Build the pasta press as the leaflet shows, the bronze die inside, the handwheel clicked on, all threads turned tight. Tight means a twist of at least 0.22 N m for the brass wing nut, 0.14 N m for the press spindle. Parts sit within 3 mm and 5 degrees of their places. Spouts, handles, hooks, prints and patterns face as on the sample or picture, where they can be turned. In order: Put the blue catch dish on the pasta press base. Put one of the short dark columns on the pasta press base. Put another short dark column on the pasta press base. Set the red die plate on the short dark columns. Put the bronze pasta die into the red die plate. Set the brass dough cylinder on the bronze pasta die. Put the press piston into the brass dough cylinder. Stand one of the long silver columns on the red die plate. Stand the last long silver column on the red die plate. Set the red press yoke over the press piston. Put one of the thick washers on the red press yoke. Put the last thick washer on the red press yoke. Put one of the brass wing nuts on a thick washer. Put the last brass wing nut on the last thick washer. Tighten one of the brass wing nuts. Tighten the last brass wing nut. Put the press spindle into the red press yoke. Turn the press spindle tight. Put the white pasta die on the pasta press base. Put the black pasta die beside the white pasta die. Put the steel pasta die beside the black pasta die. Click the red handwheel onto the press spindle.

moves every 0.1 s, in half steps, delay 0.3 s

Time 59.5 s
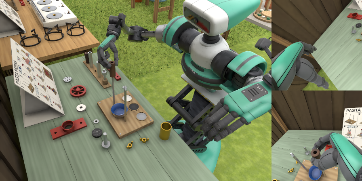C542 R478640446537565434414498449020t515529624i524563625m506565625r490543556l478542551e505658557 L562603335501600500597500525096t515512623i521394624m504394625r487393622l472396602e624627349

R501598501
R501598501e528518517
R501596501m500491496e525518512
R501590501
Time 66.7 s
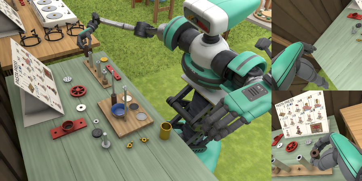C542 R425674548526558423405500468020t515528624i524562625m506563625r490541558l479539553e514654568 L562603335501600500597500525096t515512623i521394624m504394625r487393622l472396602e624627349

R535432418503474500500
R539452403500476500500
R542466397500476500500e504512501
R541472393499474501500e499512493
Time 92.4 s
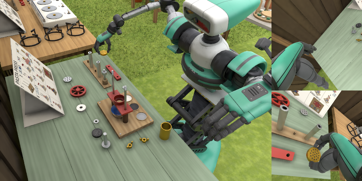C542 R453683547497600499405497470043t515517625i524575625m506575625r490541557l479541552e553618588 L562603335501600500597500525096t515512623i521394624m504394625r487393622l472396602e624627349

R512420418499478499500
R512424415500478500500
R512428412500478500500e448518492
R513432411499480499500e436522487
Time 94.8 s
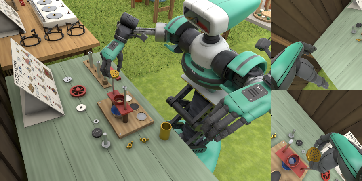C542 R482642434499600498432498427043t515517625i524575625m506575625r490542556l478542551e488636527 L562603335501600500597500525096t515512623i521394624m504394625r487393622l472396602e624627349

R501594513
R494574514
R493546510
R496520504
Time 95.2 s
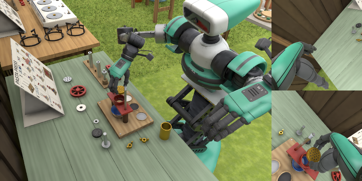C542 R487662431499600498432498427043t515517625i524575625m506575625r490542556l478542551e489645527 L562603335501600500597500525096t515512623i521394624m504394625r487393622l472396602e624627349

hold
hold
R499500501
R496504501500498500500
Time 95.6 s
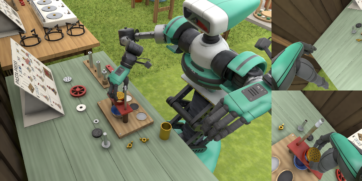C542 R486671433499600498432498427043t515517625i524575625m506575625r490542556l478542551e491649532 L562603335501600500597500525096t515512623i521394624m504394625r487393622l472396602e624627349

R496506501
R500506500
R500506500
R501506499
R500504500
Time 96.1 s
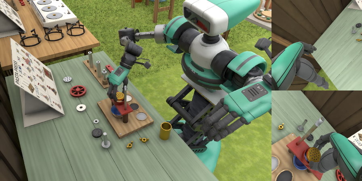C542 R486672433499600498432498426043t515517625i524575625m506575625r490542556l478542551e491650533 L562603335501600500597500525096t515512623i521394624m504394625r487393622l472396602e624627349

R501504501
hold
hold
hold
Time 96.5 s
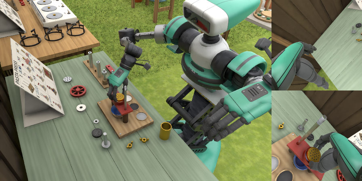C542 R486673433499600498432498426043t515517625i524575625m506575625r490542556l478542551e492650533 L562603335501600500597500525096t515512623i521394624m504394625r487393622l472396602e624627349

R501498499500502500500t500508499i500496499m500497499
R501498499500504500500t500501500i500499500m500499500
R500498500t500499500i500501500m500501500
Rt500498500i500502500m500502500
Rt500494500i500507500m500506500r500499502l500499501
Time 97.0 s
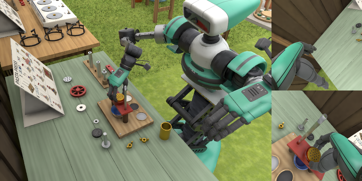C542 R486674433499600498432498427043t515517625i524575625m506575625r490542556l478542551e492650533 L562603335501600500597500525096t515512623i521394624m504394625r487393622l472396602e624627349

Rt500494500i500507500m500507500r500499506l501498505
Rt500496500m500505500l500499504
Ri500502500l501498504
Rr500500502l501499504
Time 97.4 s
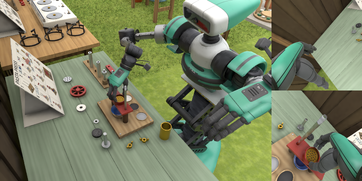C542 R486673433499600498431498428048t515515625i524578625m506577625r490542556l478542551e492650533 L562603335501600500597500525096t515512623i521394624m504394625r487393622l472396602e624627349

R503490500r500500502l501499504
R506470503r500500502e496482496
R527460510t500497500i500504500m500504500r500500502
R559466520r500500502l500500501
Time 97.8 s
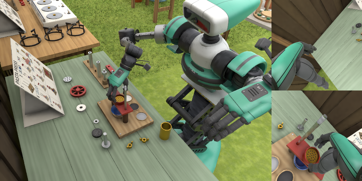C542 R486673433499600498431498428056t515511625i524582625m506582625r490541562l479539556e492650533 L562603335501600500597500525096t515512623i521394624m504394625r487393622l472396602e624627349

R587484523i500503500
R600500519
R603514505500498500500
R602520492501492499500
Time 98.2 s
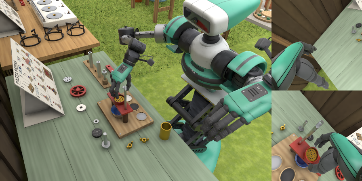C542 R491668435499600498431498428061t515509625i524585625m506585625r490541565l479539559e491648533 L562603335501600500597500525096t515512623i521394624m504394625r487393622l472396602e624627349

R599522478501482499500e495510441
R595524465503472500500e496510433
R585524453503466500500e501512429
R575524443501464499500e505516428
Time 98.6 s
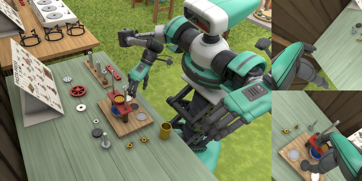C542 R511669436498600498432497426063t515508625i524586625m506586625r490541565l478539560e490650527 L562603335501600500597500525096t515512623i521394624m504394625r487393622l472396602e624627349

R567522434501464499500e508514428
R559520426501464499500e512510427
R549518416501466499500e515506427
R538520410499470499500
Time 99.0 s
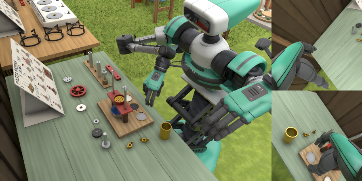C542 R529674427499600499450499414063t515508625i524586625m506586625r490541565l478539560e490652513 L562603335501600500597500525096t515512623i521394624m504394625r487393622l472396602e624627349

R523522418499480499500
R510524439499490499500
R502520465
R499512484
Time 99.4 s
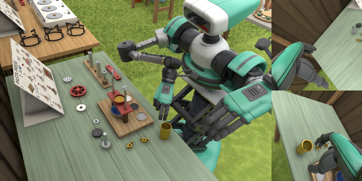C542 R539678411499600501471500404063t515508625i524586625m506586625r490541565l478539560e493653497 L562603335501600500597500525096t515512623i521394624m504394625r487393622l472396602e624627349

hold
hold
hold
hold
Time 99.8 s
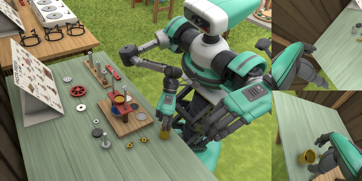C542 R540682402500600500476500403063t515508625i524586625m506586625r490541565l478539560e496655492 L562603335501600500597500525096t515512623i521394624m504394625r487393622l472396602e624627349

R500520503t500502500i500498500m500498500
R499540504t500504500l500500499
R499548504t500502500l501500500
R499538501499500501500t500504500i500495500m500495500
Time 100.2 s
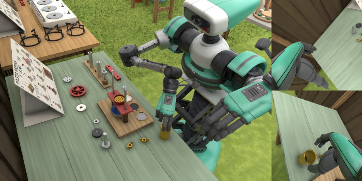C542 R540683402500600500476500403063t515508625i524586625m506586625r490541565l478539560e496655492 L562603335501600500597500525096t515512623i521394624m504394625r487393622l472396602e624627349

R500524500t500504500i500495500
Ri500495500m500495500
Rt500504500i500495500m500495500
Rt500504500i500495500m500495500
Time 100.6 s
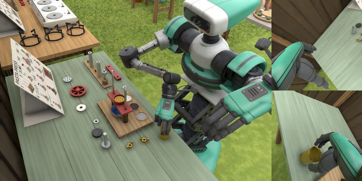C542 R540691403500600500476500403055t515512625i524582625m506582625r490541566l479539560e496659494 L562603335501600500597500525096t515512623i521394624m504394625r487393622l472396602e624627349

Ri500495500m500495500
Rt500499500i500495500m500495500
Rt500501500i500499500m500499500
Rt500508499i499497499m500498499r500500499l500500499
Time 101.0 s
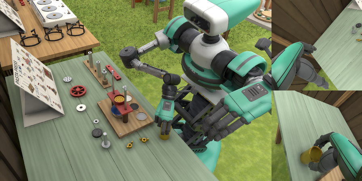C542 R540692403499600500476499403046t515515625i524576626m506576625r490541566l479539560e496660494 L562603335501600500597500525096t515512623i521394624m504394625r487393622l472396602e624627349

Rt501515498i499496499m500497499r500500497l500500497
Rt501517497i499494499m500495498
Rt501515498i499493499r500500497l501500497
Rt501515498i499491499m500493499r500500497l501501497
hold
Rr500500497l500500498
Rt501516497m500493498r500501497l500500498
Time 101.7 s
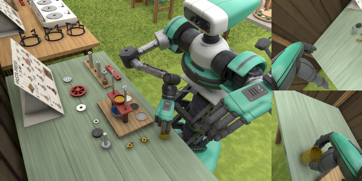C542 R540692403499600500476500403043t515517624i524575625m506575625r490541563l479539557e496660494 L562603335501600500597500525096t515512623i521394624m504394625r487393622l472396602e624627349

R500488503
R500468503
R494444511r500501498l500501499e489470500
R484422530
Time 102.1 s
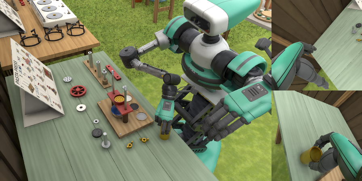C542 R540692403499600500476499403043t515516625i523574626m506574625r490541559l479539554e496660494 L562603335501600500597500525096t515512623i521394624m504394625r487393622l472396602e624627349

R470414549
R461416560r500501499l500501499
R454422565
R451426565
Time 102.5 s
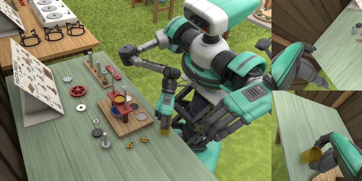C542 R539683405499600499476499403043t515517624i524575626m506574625r490542557l478540552e494655495 L562603335501600500597500525096t515512623i521394624m504394625r487393622l472396602e624627349

R446430565
R440434565e488470576
R430438563e494472582
R425444560e499478579
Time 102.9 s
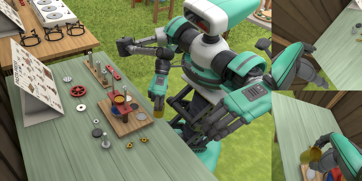C542 R530667418499600499475499403043t515517624i524575626m506574625r490543556l478541551e490649507 L562603335501600500597500525096t515512623i521394624m504394625r487393622l472396602e624627349

R419448554e504484575
R416456552e506488569
R408466543e509490561
R402480535
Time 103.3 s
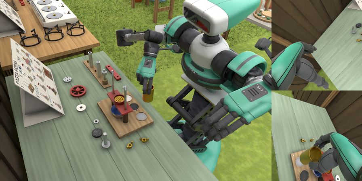C542 R517655430499600499476499403043t515517624i524575626m506574625r490543556l478541551e489644523 L562603335500600500597500525096t515512623i521394624m504394625r487393622l472396602e624627349

R405502515
R417530487
R439544467
R468542459499500501500
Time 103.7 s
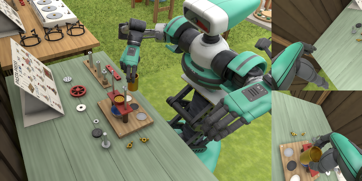C542 R499648439499600499476499403043t515517624i524575626m506574625r490543556l478541551e491642535 L562603335500600500597500525096t515512623i521394624m504394625r487393622l472396602e624627349

R490526467
R500512483
hold
hold
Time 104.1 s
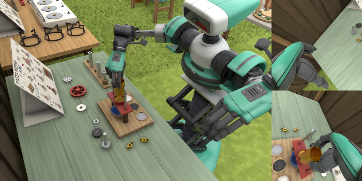C542 R485655435500600499476499403043t515517624i524575626m506574625r490543556l478541551e491646534 L561603335501600500597499525096t515512623i521394624m504394625r487393622l472396602e624627349

hold
R503500500
R503504500
R501506501
R501506501
